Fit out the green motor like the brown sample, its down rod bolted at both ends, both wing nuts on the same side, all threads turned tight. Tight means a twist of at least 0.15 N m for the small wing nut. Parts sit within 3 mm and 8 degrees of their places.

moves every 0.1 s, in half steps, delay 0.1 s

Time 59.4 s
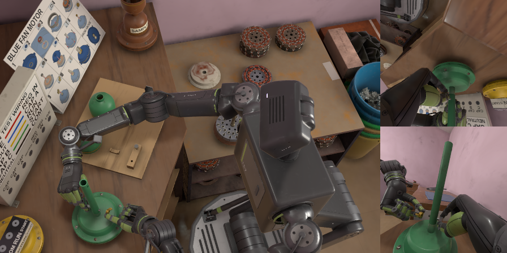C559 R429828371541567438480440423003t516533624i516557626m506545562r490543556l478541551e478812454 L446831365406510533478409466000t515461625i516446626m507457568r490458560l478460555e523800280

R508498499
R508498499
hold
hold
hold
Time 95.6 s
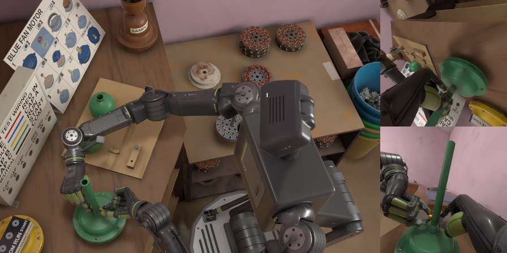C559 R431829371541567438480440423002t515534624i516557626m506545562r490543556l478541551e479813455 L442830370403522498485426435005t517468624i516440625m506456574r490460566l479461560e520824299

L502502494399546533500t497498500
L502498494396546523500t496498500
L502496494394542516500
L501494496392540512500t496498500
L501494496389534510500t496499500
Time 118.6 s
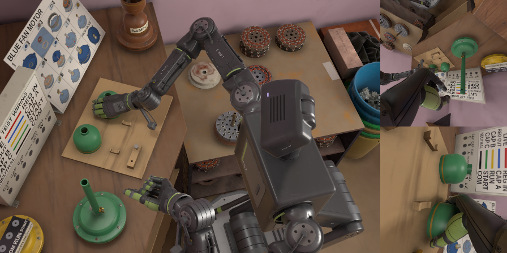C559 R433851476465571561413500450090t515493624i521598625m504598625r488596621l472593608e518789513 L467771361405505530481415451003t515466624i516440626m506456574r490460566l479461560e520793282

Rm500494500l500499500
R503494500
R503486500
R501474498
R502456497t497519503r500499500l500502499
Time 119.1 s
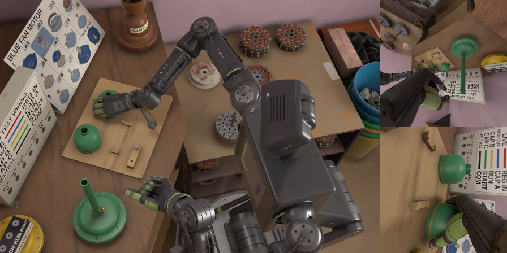C559 R433848476465571561413500450090t517492624i521598625m504597625r488595622l472591608e519788513 L467771361405505530481415451003t515466624i516440626m506456574r490460566l479461560e520793282

R502440494500498500500
R503426482500492500500
R503414467500486500500
R505412448500480500500
R506412434500472500500
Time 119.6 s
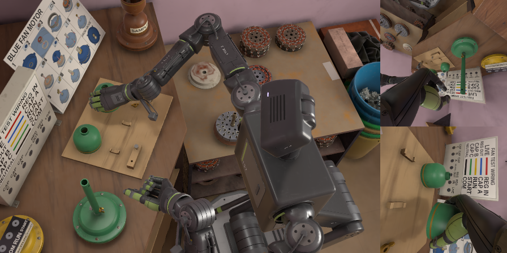C559 R433829469459571557419500442090t516492624i521598625m504598625r488596622l472592608e521785514 L467771361405504530481415451003t515466624i516440626m506456574r490460566l479461560e520793282

R506412421500466500500
R505412418500464500500
R505414415498464499500
R505412415497464500500e462488481 Le499498502
R505414418499464502500e460484477
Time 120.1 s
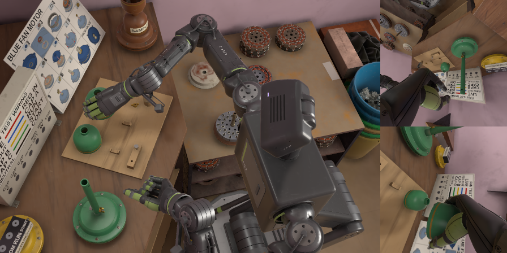C559 R434805446442571540443500418090t516492624i521598625m504598625r488596622l472592608e513783510 L467771361405505530481415451003t515466624i516440626m506456574r490460566l479461560e520793282

R505412418500462500500e455482470
R505412415500462500500t497518503m501495500l501502499
R505412415499464502500
R504412417497464500500
R504414417498462499500
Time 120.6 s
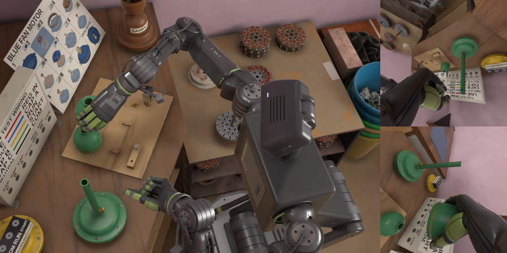C559 R434782422432571518475500403091t515492624i521598625m504598625r488596622l473593608e499777500 L467771361405505530481415450003t515466624i516440626m506456574r490460566l479461560e520793282

R505420415500462500500
R505428412499462502500
R504448407499462502500e455476440
R503468401499460502500e459478438
R504490394500458500500e457496431
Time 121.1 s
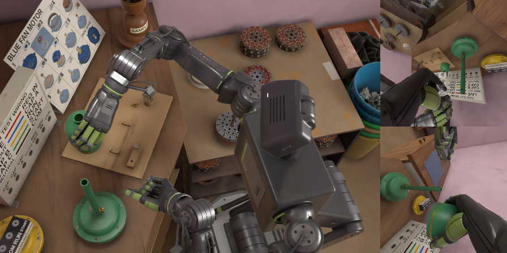C559 R435766397430571492512500401091t515492624i521598625m504598625r488596622l473593608e485770483 L467771361405505530481415450003t515466624i516440626m506456574r490460566l479461560e520793282

R503504391500458500500e456506423
R502510400499462502500t499518503i499488501m500494500r501498500l499500500e464508429
R502510416499468502500
R504506440499476502500
R504504462499484502500
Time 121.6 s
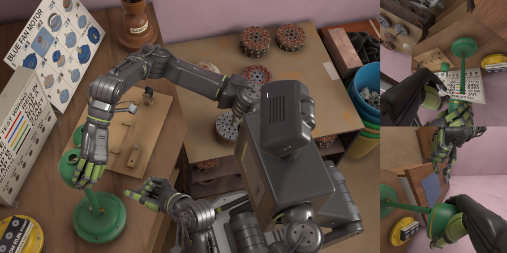C559 R435768371437571469544500410091t515492624i521598625m504598625r488596622l472592608e476771465 L467771361405505530481415450003t515466624i516440626m506456574r490460566l479461560e520792282

R502500484
Rt500518503l501501500
hold
R502498501500500500500
hold
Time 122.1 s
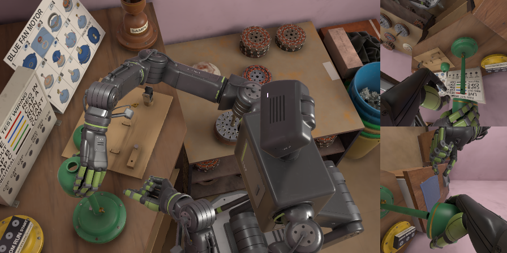C559 R435768369438571467547500412090t515492624i521598625m504598625r488596622l473593608e475772464 L467771361405504530481415450003t515466624i516440626m506456574r490460566l479461560e520792282

Rl499499500
R506504502
R510512503499500502500
R514526505500500503500
R514538508500500503500
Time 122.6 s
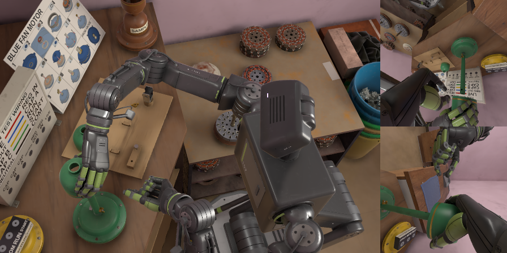C559 R437772369437570467547501412090t515492624i521598625m504598625r488596622l472592608e476774466 L467771361405504530481415450003t515466624i516440626m506456574r490460566l479461560e520792282

R511550506500500503500
R508556503
R506560502
R503558500t501517503m499494500
R503550500
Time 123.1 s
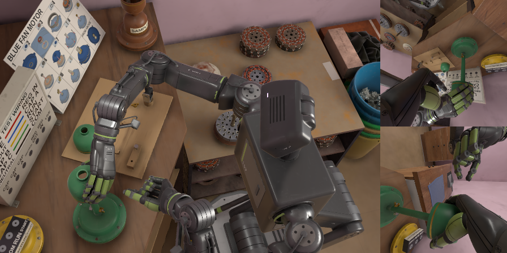C559 R438787370436570467547501412090t515492624i521598625m504598625r488596622l472592608e477783471 L467771361405505530481415450003t515466624i516440626m506456574r490460566l479461560e520792282

R503542500
R503540500
R503546500
R502554501
R502564501
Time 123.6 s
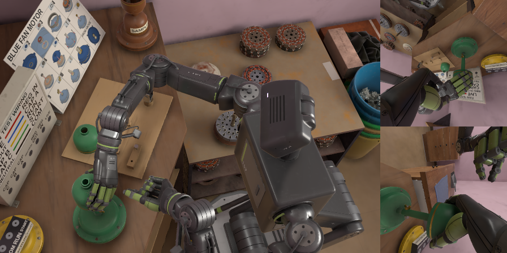C559 R438801370436570467547501412091t516492624i521598625m503598625r488596622l472592608e479790473 L467771361405504530481415450003t515466624i516440626m506456574r490460566l479461560e520792282

R504570501
R503572500
R502572501e509530512
R502572501
R503568502502500501500
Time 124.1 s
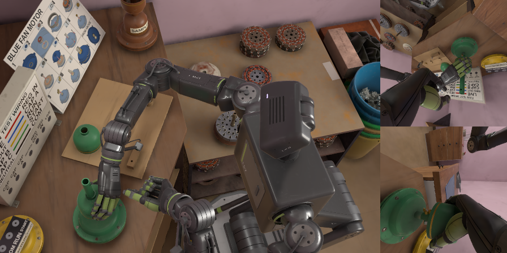C559 R438821370437570467547501412091t516492624i521598625m503598625r488596622l472592608e481799476 L467772361405505530480415451003t515466624i516440626m506456574r490460566l479461560e519793282

R503560500t499517503i499486502m501494501r500498500
R503548500
R503530500
R504512501
R504502501
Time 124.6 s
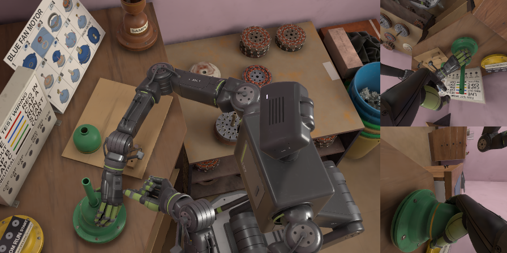C559 R438833370436570467547501412091t515492624i521598625m504598626r488596622l472592608e483805476 L467771361405504530481415450003t515466624i516440626m506456574r490460566l479461560e519793282

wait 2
R502498501
R500500500
R501504498
R501506498
R500506500
